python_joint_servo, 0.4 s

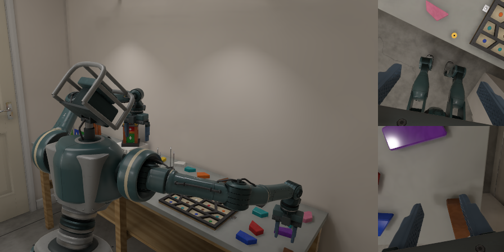R joints 71 79 -83 54 -86 79 -25, 381 -673 50, 0 1 -100, -2 -100 -1, 52. L joints 123 26 -94 95 -60 97 -110, 410 76 335, 0 0 -100, 0 -100 0, 110. Torso joints 374. Base. Camera -685 -741 764, 87 42 -26, 45 -89 4
right.servo_j([1.236, 1.376, -1.447, 0.938, -1.495, 1.375, -0.428])
right.gripper.move(0.052)
left.servo_j([2.142, 0.459, -1.646, 1.666, -1.044, 1.699, -1.918])
left.gripper.move(0.110)
torso.move(0.374)
base.move(0.000, 0.000, 0.000)

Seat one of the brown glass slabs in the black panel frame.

right.servo_j([1.224, 1.410, -1.448, 0.965, -1.485, 1.367, -0.438])
